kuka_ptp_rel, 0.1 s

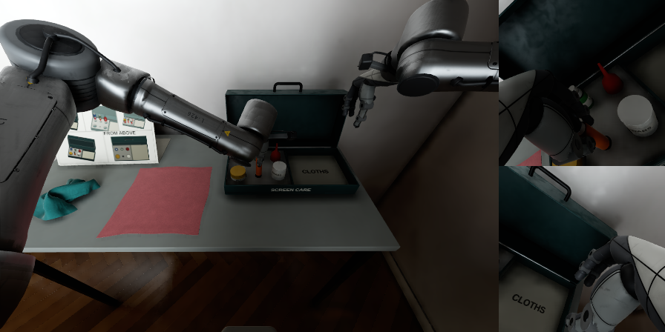R joints 102 84 -87 125 76 -70 72, 621 -297 278, 0 0 -100, 100 -9 0, 49, tips 13 18 134, 26 83 135, 7 83 135, -11 43 71. L joints 104 37 -101 116 58 -70 112, 620 -36 119, 0 0 -100, -100 0 0, 15, tips 15 -31 134, 26 -61 135, 7 -63 135, -11 -47 60. Torso joints 669. Base. Head 0 42. Camera 139 -2 524, 74 0 -67, 0 -100 0

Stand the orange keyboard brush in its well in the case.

R: GRIP(48.6)
L: PTP_REL {A1 -0.43, A2 -0.12, A3 -0.19, A4 -0.17, A5 -0.52, A6 0.10, A7 0.11}
L: GRIP(0.3)
